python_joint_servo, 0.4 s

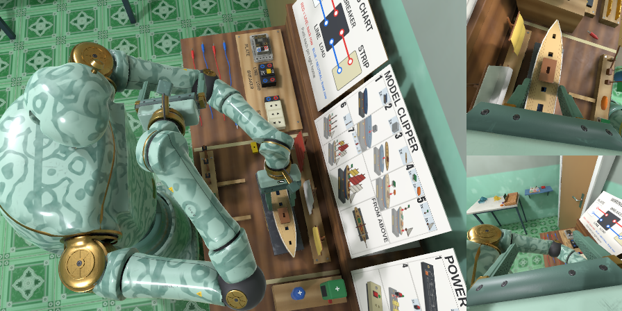R joints 104 20 -52 130 -116 71 11, 289 96 492, 11 91 -40, 99 -7 12, 110. L joints 67 5 -63 77 -140 90 -54, 514 -99 104, 3 -50 -86, -100 -5 0, 55. Torso joints 309. Base. Camera 372 -375 1225, 2 37 -93, 99 -14 -3
right.servo_j([1.816, 0.342, -0.903, 2.267, -2.025, 1.244, 0.192])
right.gripper.move(0.110)
left.servo_j([1.166, 0.080, -1.096, 1.341, -2.449, 1.574, -0.938])
left.gripper.move(0.055)
torso.move(0.309)
base.move(0.000, 0.000, 0.000)

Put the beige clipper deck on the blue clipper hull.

right.servo_j([1.815, 0.342, -0.903, 2.267, -2.025, 1.244, 0.192])
left.servo_j([1.169, 0.079, -1.097, 1.337, -2.448, 1.576, -0.939])
left.gripper.move(0.070)
